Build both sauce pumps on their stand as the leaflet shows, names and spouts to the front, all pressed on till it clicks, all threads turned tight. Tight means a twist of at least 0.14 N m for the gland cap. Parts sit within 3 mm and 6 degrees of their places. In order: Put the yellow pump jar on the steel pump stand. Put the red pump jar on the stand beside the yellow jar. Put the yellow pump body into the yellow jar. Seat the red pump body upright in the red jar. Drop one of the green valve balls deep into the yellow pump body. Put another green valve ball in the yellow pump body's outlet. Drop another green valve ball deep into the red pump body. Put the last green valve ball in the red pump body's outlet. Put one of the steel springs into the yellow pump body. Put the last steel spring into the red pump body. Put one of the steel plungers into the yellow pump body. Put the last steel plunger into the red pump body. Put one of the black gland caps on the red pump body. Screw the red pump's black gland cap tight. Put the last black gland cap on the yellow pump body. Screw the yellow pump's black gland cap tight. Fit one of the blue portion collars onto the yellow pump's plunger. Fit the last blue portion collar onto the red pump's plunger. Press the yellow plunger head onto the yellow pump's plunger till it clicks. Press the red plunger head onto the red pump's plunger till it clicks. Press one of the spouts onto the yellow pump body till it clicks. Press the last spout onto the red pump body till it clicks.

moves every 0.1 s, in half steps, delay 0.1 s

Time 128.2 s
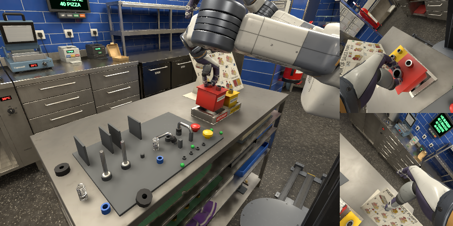C527 R534492499500600500414500552096t515488623i521606624m504606625r487607622l472604602e619490513 L544562452500600500416500445023t515473624i524434625m505435624r489457556l478458550e525501361

hold
hold
hold
L501498498500502500500t501472489
L503502497498506501500
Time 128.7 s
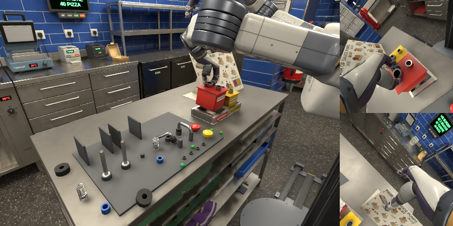C527 R534492499500600500414500552096t515488623i521606624m504606625r487607622l472604602e619490513 L544562452500600500416500445023t515473624i524434625m505435624r489457556l478458550e525501361

L505504495498508501500
L507506494
L507506494
L505506495
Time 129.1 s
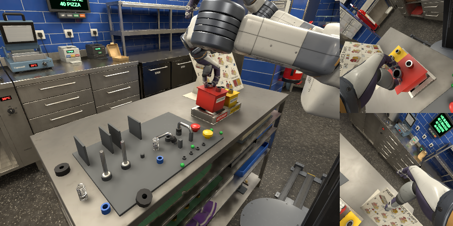C527 R534492499500600500414500552096t515488623i521606624m504606625r487607622l472604602e619490513 L545563451499600500414499448023t514473624i524435625m505435624r489457556l478458550e525502362

L501506498
L500506500
L501506498
L505502495
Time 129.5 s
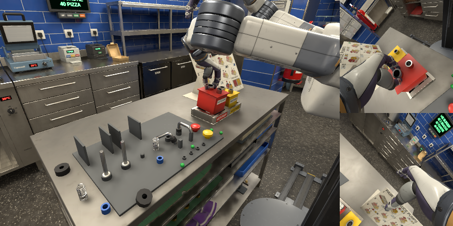C527 R534492499500600500414500552096t515488623i521606624m504606625r487607622l472604602e619490513 L545564450499600500414499448023t514473624i524435625m505435624r489457556l478458550e524502361

L507502494
L503504495
L499508498
L499510502
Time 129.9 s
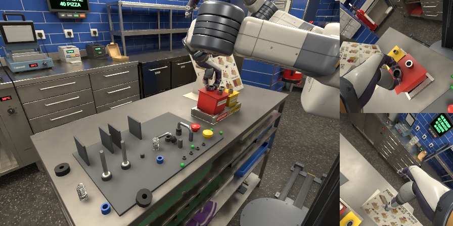C527 R534492499500600500414500552096t515488623i521606624m504606625r487607622l472604602e619490513 L546566449499600500414499448023t514473624i524435625m505435624r489457556l478458550e524503360

L499510504498500499500
L497508503495500497500
L497508503495500495500
L497508505
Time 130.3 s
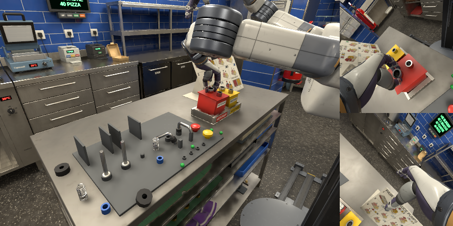C527 R534492499500600500414500552096t515488623i521606624m504606625r487607622l472604602e619490513 L545568450500600498414499448023t514473624i524434625m505435624r489457556l478458550e524504362

L497510505497500497500
L495510505497500497500e502502514
L497510503495500497500
L497508503495500497500
